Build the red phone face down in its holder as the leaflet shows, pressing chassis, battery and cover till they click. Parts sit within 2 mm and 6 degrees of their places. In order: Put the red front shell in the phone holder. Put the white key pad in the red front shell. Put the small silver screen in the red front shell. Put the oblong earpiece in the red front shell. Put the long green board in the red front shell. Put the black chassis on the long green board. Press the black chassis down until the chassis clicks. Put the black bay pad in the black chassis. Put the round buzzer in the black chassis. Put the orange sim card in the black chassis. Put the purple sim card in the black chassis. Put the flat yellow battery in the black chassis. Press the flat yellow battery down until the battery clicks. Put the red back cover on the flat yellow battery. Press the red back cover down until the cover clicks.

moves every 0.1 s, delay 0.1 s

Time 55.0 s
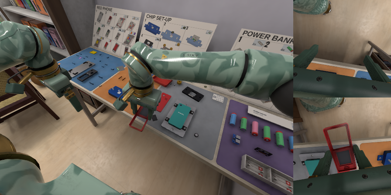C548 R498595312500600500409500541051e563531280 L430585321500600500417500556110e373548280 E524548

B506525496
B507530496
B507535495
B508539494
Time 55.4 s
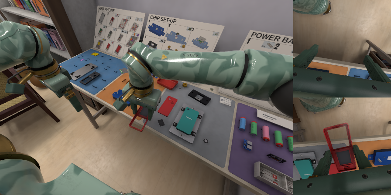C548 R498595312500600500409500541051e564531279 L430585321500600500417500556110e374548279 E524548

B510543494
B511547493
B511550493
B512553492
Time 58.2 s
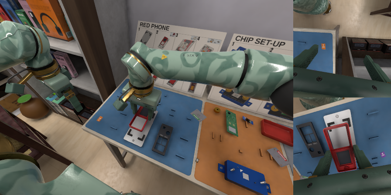C548 R498595312500600500409500541051e563531280 L430585321500600500417501556110e373548279 E524548

hold
hold
hold
hold
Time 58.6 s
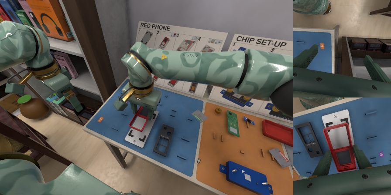C548 R498595312500600500409500541051e562531280 L430585321500600500417500556110e372548280 E524548

R499507499
R498513498
R498514498501501500500
R499512499
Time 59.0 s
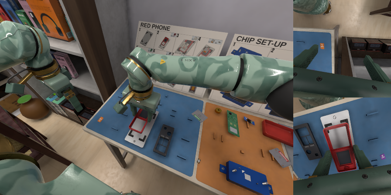C548 R498598312500600500409500541051e562533280 L430585321500600500417500556110e372548280 E524548

hold
hold
R500499500
hold
R500501500
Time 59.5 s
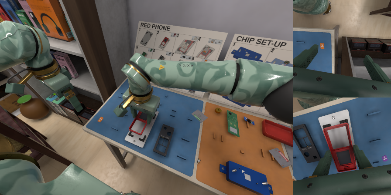C548 R497601312500600501409500542051e562534280 L430585321500600500417500556110e372548280 E524548

R501509500499499500500
R502516501
R503517501
R502514501
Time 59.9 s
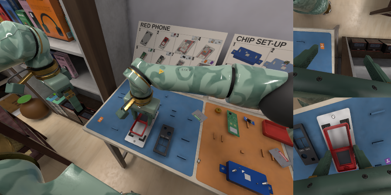C548 R498606312500600499409500541051e562537281 L430585321500600500417500556110e372548280 E524548

R501510500
R500507500
hold
hold
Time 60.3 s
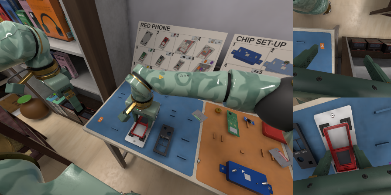C548 R498609313500600500409500541052e562539281 L430585321500600500417500556110e372548280 E524548

hold
R501502500
R501502501
hold
R501500501
hold
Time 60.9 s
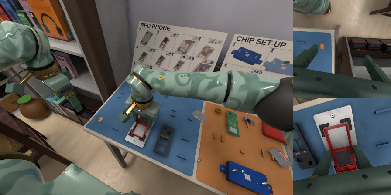C548 R498610312500600500409500541051e562540281 L430585321500600500417500556110e372548280 E524548

R501500500
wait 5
R500500501
hold
hold
R500500500
hold
R501500500
hold
hold
hold
hold
R501500500500499500500
hold
R501500500500500500500
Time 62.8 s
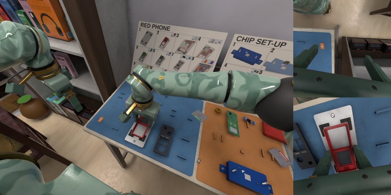C548 R499610312500600500408500540051e562539281 L430585321500600500417500556110e372548280 E524548

R501500501500501499500
R500500501
R500500501500500500500
R499500501
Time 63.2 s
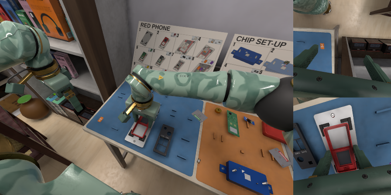C548 R499610313500600500409501541051e562539281 L430585321500600500417500556110e372548280 E524548

hold
R499500500
R500500499
hold
R501500499
hold
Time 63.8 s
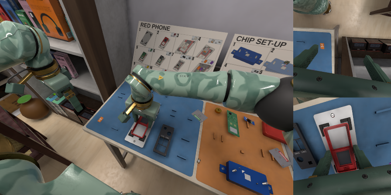C548 R498609312500600500409500541051e562539281 L430585321500600500417500556110e372548280 E524548

R501500500500501500500
hold
R500500500500500500500
hold
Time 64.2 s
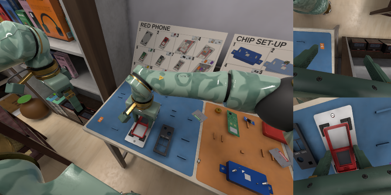C548 R499610312500600500409500541051e562539281 L430585321500600500417500556110e372548280 E524548

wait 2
R501500500500499500500
hold
R501500501500500500500
R501500501500501500500
hold
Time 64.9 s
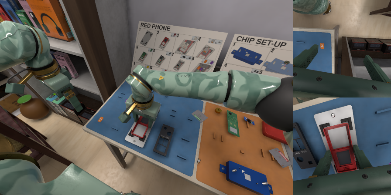C548 R499610312500600500408500540051e562539281 L430585321500600500417500556110e372548280 E524548

R500500501
R500500501500499500500
R499500501
R499500500500500500500
R499501500500501500500
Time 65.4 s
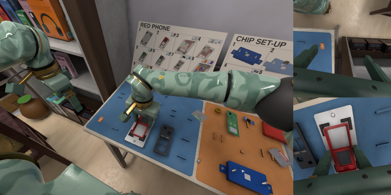C548 R498609313500600500408500540051e562539281 L430585321500600500417500556110e372548280 E524548

R500501499
R500500498500500500500
hold
R501500499
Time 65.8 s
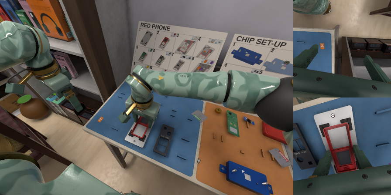C548 R498610312500600500408500540051e562539281 L430585321500600500417500556110e372548280 E524548

hold
R501500500500501500500
hold
R501499500
R500499501
hold
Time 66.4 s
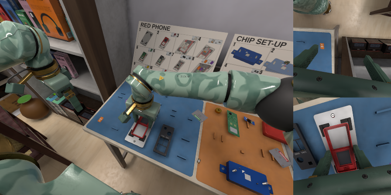C548 R499610312500600500409500541051e562539281 L430585321500600500417500556110e372548280 E524548

hold
hold
R500501500
R500502500
hold
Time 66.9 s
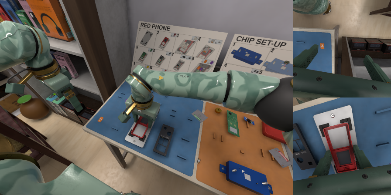C548 R498610312500600499409500541052e562540281 L430585321500600500417500556110e372548280 E524548

R500501501500499500506
hold
hold
R500500499
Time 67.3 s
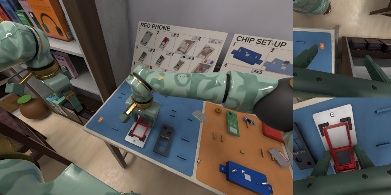C548 R498610313500600499408500540058e561540281 L430585321500600500417500556110e372548280 E524548

R500499499
R500494499
R500488499
R500486499
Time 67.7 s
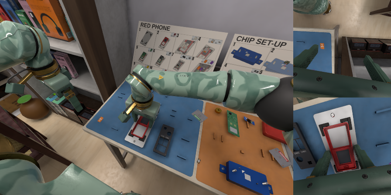C548 R498609312500600499408500540058e562539281 L430585321500600500417500556110e372548280 E524548

R500487499
R501492500
hold
R500499500
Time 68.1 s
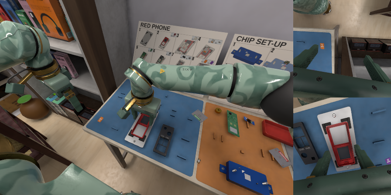C548 R499605312500600499408500540058e562536280 L430585321500600500417500556110e372548280 E524548

hold
E498500
R500500499 E481500
E452500
E424500
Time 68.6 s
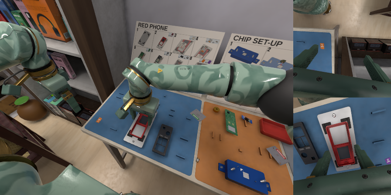C548 R496605312500600499407500537058e560536283 L427585318500600500415500553110e371548275 E522548

E411500
E422500
hold
hold
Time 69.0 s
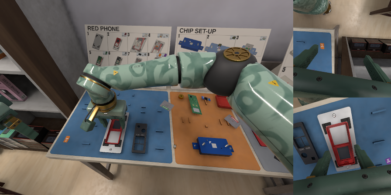C548 R468605306500600499400500504058e539536299 L401585288500600500402500522110e363548229 E503548

hold
hold
hold
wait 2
R507487502500502500500
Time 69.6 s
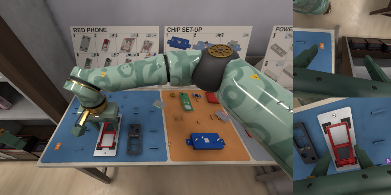C548 R465605304500600499400500499058e536536301 L399585283500600500401500517110e363548222 E500548

R516477506501505500500
R531480512501510500500e531490508
R544491517500514500500e544499510
R551497521499516500500
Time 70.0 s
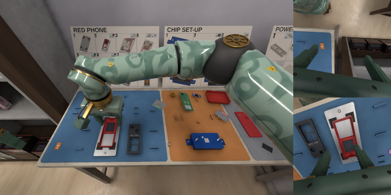C548 R471598307500600500400500507058e543532303 L399585283501600500401501517110e363548222 E500548

R552498521499517499500
R552498521500517499500
R552498521500517499500
R552499521500516500500
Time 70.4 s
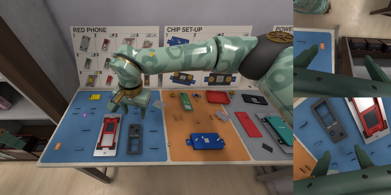C548 R493597315500600500405500530058e564532305 L399585283501600500401501517110e363548222 E500548

R552498521500516500500
R552498521500517499500
R552498520500517499503
R551499520500516499500
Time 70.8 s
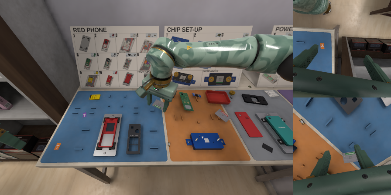C548 R515596324499600500415500553058e583531302 L399585283501600500401501517110e363548222 E500548

R551498521500516500500
R551498521500516500500
R551498521500517499500
R551499520500517499500
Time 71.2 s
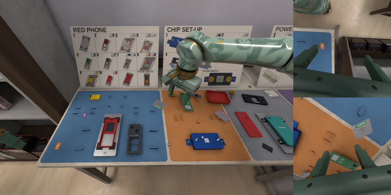C548 R537596333499600500430500571061e599531296 L399585283500600500401501517110e363548222 E500548

R551499520500517500500
R551499520500516500500
R551499521500516499500
R551500521500516499500
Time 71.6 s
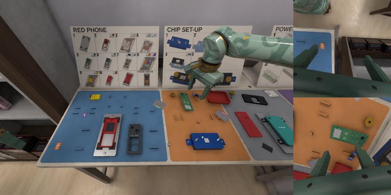C548 R559596342499600500450500586061e608531290 L399585283500600500401500517110e363548222 E500548

R551500521501516500500
R551500521501516500500
R550500521500516499500
R548500520500516499500
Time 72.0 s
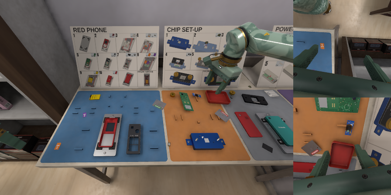C548 R581596351499600500471500596061e613532286 L399585283500600500401500517110e363548222 E500548

R543501518500514500500
R533501513501511500500
R521500509501507499500
R509499505
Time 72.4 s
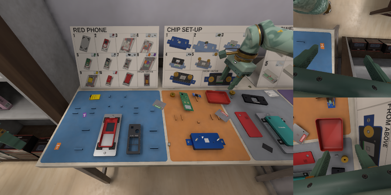C548 R599596358499600500492500600061e612533287 L399585283500600500401500517110e363548222 E500548

hold
R500500500
hold
hold
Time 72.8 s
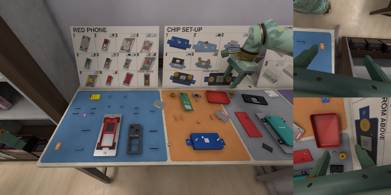C548 R602596359500600500494500600061e611534288 L399585283500600500401500517110e363548222 E500548

B500495500
B500485500
B500473500
B501462500
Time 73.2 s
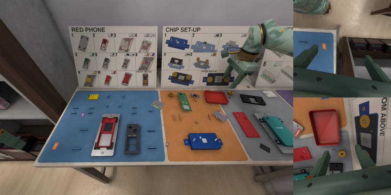C548 R602596359501600500494500600061e611534288 L399585283501600500401501517110e363548222 E500548

B501454500
B500448500
B500444500
B501440500
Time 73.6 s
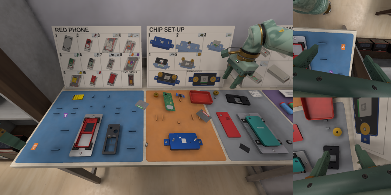C548 R602596359500600500494500600061e609534287 L399585283501600500401501517110e360548222 E500548

B501440500
B500442500
B500446500
B500454500
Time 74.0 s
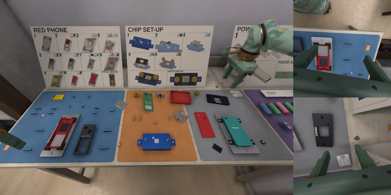C548 R601596359500600500494500600061e608534287 L399585283500600500401500517110e360548222 E500548

B500462500
B501472500
B501484500
hold
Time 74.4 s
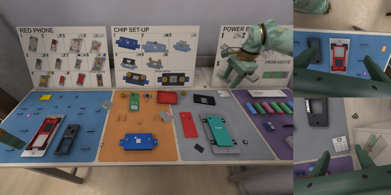C548 R601596359500600500494500600061e610534288 L398585283500600500401500517110e362548222 E500548

hold
hold
hold
hold
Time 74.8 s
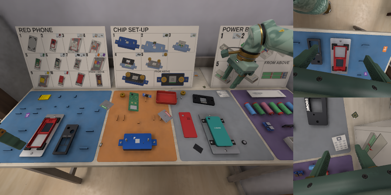C548 R602596359500600500494500600061e611534288 L399585283500600500401500517110e363548222 E500548

hold
hold
R501510498
R502520496
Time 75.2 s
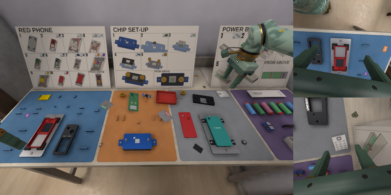C548 R602596359500600500494500600061e611534288 L399585283500600500401500517110e363548222 E500548

R501522497
R500517499
R500510500
hold
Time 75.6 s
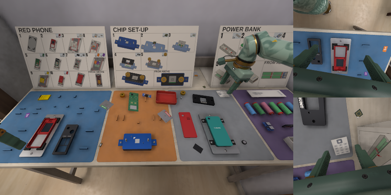C548 R602605358500600500494500600061e612538287 L399585283500600500401500517110e363548222 E500548

hold
hold
R501509498500500500492
R502518496
R502520497500499500500
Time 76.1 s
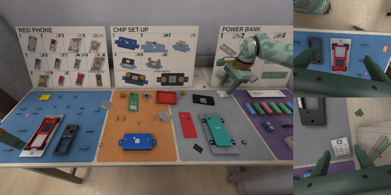C548 R602607358500600500494500600052e612539287 L399585283500600500401500517110e363548222 E500548

R501515498
R500508499
hold
hold
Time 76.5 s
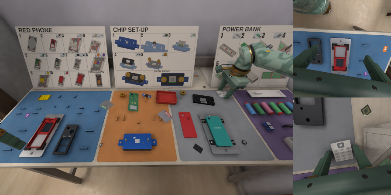C548 R603613357500600500493500600053e612542287 L399585283500600500401500517110e363548222 E500548

hold
R500499500500500500488
hold
hold
hold
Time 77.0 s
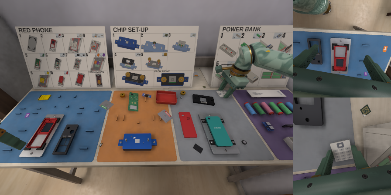C548 R603613357500600500493500600043e612542287 L399585283500600500401500517110e363548222 E500548

R499496499
R499489499
R500484499
R500485499
R500490499
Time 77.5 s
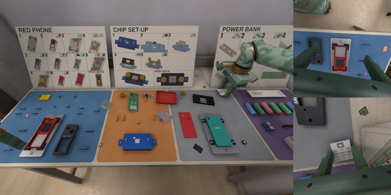C548 R602610357500600500493500600043e613540287 L399585283500600500401500517110e363548222 E500548

hold
hold
hold
hold
R497486498
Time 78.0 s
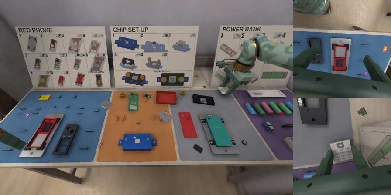C548 R602607357500600500493500600043e613539286 L399585283500600500401500517110e363548222 E500548

R491474495500501500500
R476474489500508499500
R462483482499515500500
R455491478499517500500
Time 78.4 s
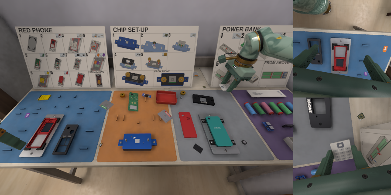C548 R597600355501600500498500600043e614535285 L399585283500600500401500517110e363548222 E500548

R453496477500517500500
R452498477500517500500
R451499477499517501500
R451499477499517501500
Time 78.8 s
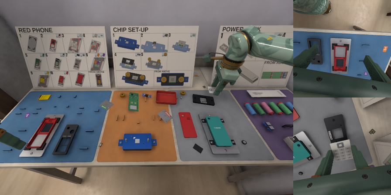C548 R578597346501600500522499597043e615534284 L399585283500600500401500517110e363548222 E500548

R452499477500516501500
R451498477500516501500
R451498477499517500500
R452498477499517500500
